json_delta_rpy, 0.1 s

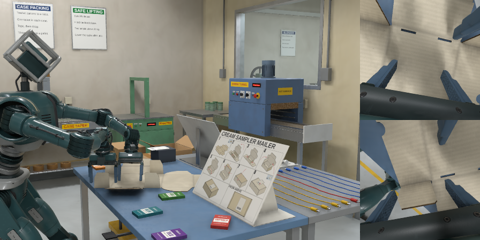R 367 -57 839, 0 -1 -100, 100 -10 0, 100. L 482 16 823, -4 -38 -92, -99 11 0, 91. Base. Camera 573 -1798 1327, 8 99 -13, 100 -8 -1

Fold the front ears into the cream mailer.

{"left": {"position": {"x": 0.0, "y": 0.0, "z": -5.8}}}
